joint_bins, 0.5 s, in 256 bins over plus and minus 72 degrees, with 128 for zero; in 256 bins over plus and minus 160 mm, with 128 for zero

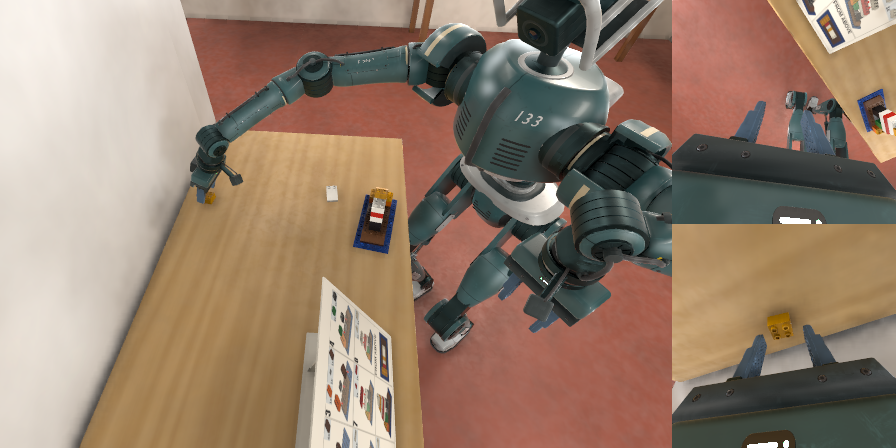R joints 84 35 -109 39 88 -59 -123, 650 -452 41, 25 -25 -94, 73 68 1, 52. L joints 136 68 -114 118 114 -99 48, 356 298 303, 0 -1 -100, -1 -100 1, 50. Torso joints 325. Base. Camera 729 340 815, -34 -51 -79, -84 54 2

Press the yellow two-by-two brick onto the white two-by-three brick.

125 126 129 125 128 130 127 122 128 128 128 128 128 128 128 117 128 128 128 128
